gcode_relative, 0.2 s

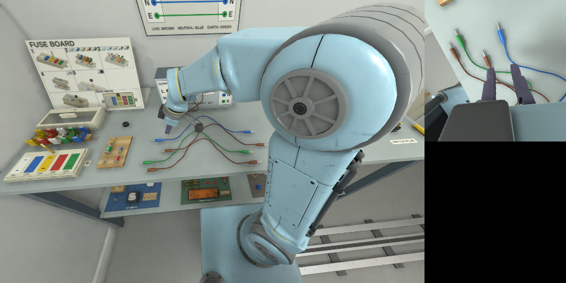R 388 303 945, 7 42 -91, 99 -15 0, 25. Camera 15 178 1331, 62 -5 -78, -9 -100 0

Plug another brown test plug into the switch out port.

G91 G1 X-23.1 Y8.4 Z-28.0 A0.0 B-0.1 C9.3 S24.9
